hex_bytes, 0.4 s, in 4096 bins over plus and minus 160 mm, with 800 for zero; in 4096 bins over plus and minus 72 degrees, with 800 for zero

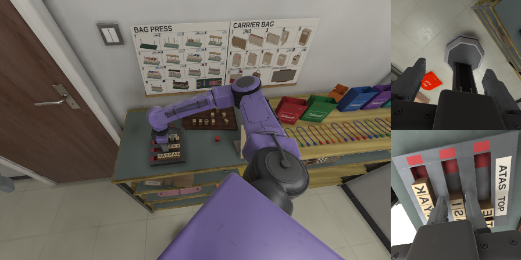R -148 625 402, -1 100 0, -13 0 99, 31. L -394 281 57, 0 100 0, 69 0 72, 94. Head -46 51. Camera 687, 0 78 63, 100 0 0

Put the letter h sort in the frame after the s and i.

4319547018087F676AABE800800800800800800000800800
